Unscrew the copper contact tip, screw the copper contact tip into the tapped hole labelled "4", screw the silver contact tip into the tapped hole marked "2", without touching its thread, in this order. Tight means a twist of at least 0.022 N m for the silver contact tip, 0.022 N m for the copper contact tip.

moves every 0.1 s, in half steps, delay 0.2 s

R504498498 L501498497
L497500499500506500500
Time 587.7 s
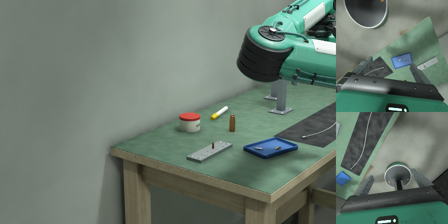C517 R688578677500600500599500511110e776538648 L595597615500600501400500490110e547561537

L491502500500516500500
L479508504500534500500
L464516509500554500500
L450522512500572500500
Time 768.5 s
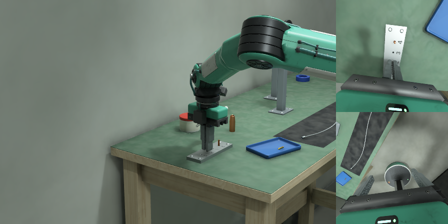C517 R688578677500600500599500511110e776538648 L523648628499600500566500425005e548556545

L503498496499600498500
L503498496500602500500e495524496
L503498496500602500500
L503498496499602498500e496522497
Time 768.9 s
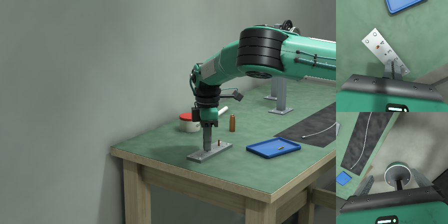C517 R688578677500600500599500511110e776538648 L523648628500600500495500400005e547561543

L503496496499602498500
L503496496500600500500
L503496496500602500500e497520495
L503496496499604498500
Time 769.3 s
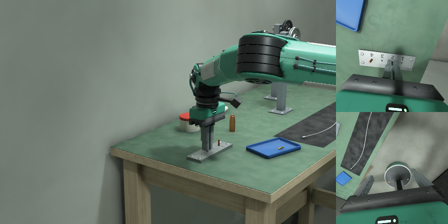C517 R688578677500600500599500511110e776538648 L523648628500600500426500432005e546564542

L503496496500602500500e497518499
L503496496500602500500
L503496496500602500500e497516504
L503496496500602500500
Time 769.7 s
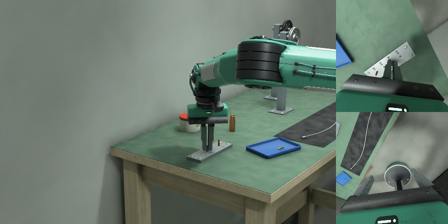C517 R688578677500600500599500511110e776538648 L523648628500600500400500504005e546567541

L503496496502602499500
L503496496500602500500
L503496496500602500500e497520499
L501496497500600500500e498514501
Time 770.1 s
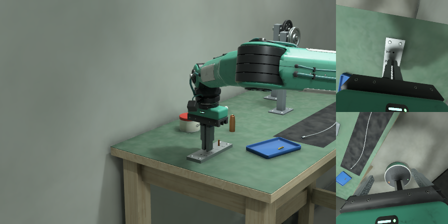C517 R688578677500600500599500511110e776538648 L523648628500600500432500573005e546568540

L501496497500598500500
L504496498500574500500
L504496498500546500500
L504496498502520499500
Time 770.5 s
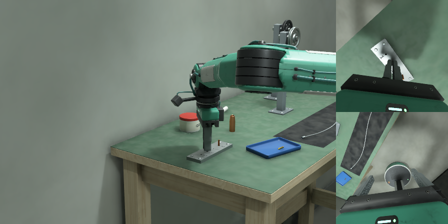C517 R688578677500600500599500511110e776538648 L523648628499600500498500600004e546570540

L503496496502506499504
hold
hold
hold
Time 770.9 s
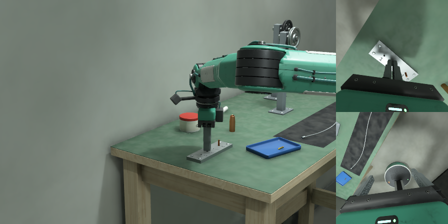C517 R688578677500600500599500511110e776538648 L523648628500600500513500599004e545570540

hold
L504496498500534500500
L504496498500564500500
L504496498500558500500
L501496497500540500500
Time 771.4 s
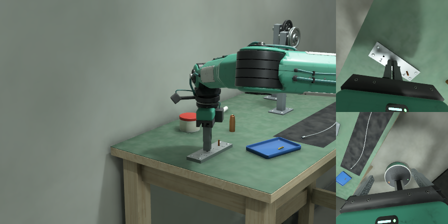C517 R688578677500600500599500511110e776538648 L523648628500600499530501596004e545570540

L501496497502522499500
hold
hold
hold
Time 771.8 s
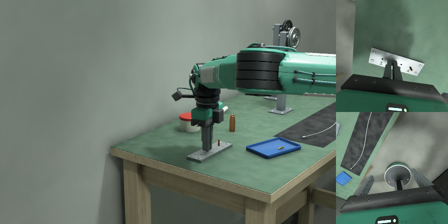C517 R688578677500600500599500511110e776538648 L523648628500600500553500585004e545571540

hold
L504496498
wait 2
L503496496500510500500
L503496496500518500500
L503496496501522502500
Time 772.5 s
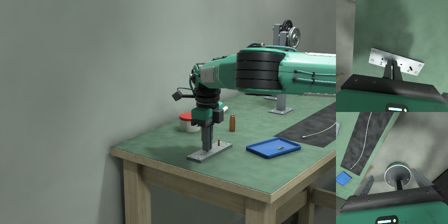C517 R688578677500600500599500511110e776538648 L523648628500600500553500584004e545571540

L503496496501522502500
L504496498500514500500
hold
hold
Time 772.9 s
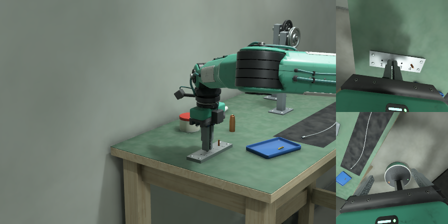C517 R688578677500600500599500511110e776538648 L523648628499600500566501575004e545570540

hold
L503496496500500500513
hold
L503498496
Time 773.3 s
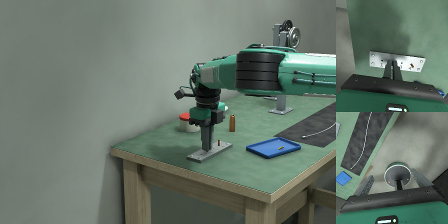C517 R688578677500600500599500511110e776538648 L523648628500600500567501575006e545571540

hold
L503496496
L503486496e501492502
L503472496e502482504
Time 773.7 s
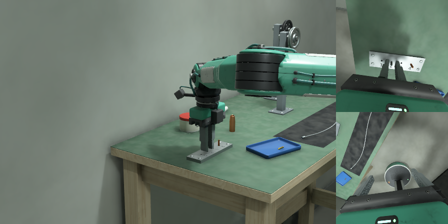C517 R688578677500600500599500511110e776538648 L523648628500600499567501575017e545572540

L503450496e503478501
L503436496
L503426496
L503428496500500500533
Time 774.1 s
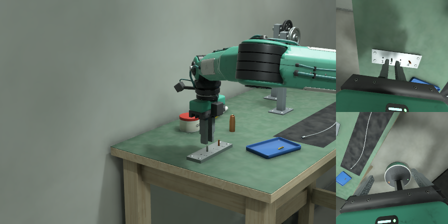C517 R688578677500600500599500511110e776538648 L523641628500600499567501575017e546567540

L503436496
L503450496
L503466496
L503480496
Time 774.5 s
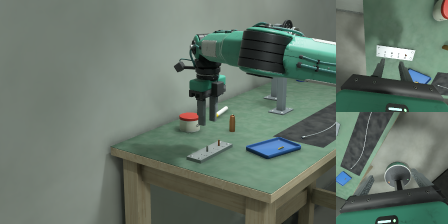C517 R688578677500600500599500511110e776538648 L523627628500600500567501575050e547560538

hold
hold
hold
L504496498
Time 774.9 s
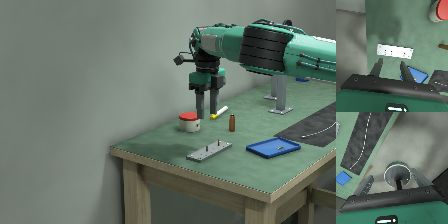C517 R688578677500600500599500511110e776538648 L523623628500600499567500575050e548559538

hold
hold
hold
hold
hold
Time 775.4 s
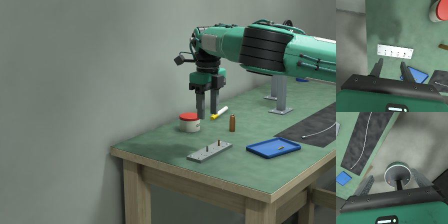C517 R688578677500600500599500511110e776538648 L523623628500600499567501575050e547559538

hold
hold
hold
hold
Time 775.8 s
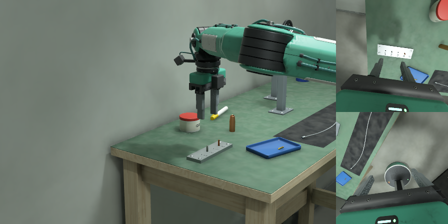C517 R688578677500600500599500511110e776538648 L523623628500600499567501575050e547559538

hold
hold
hold
hold
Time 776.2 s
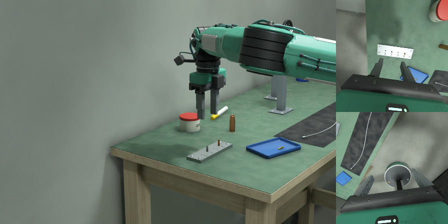C517 R688578677500600500599500511110e776538648 L523623628500600499567501575050e547559538

done
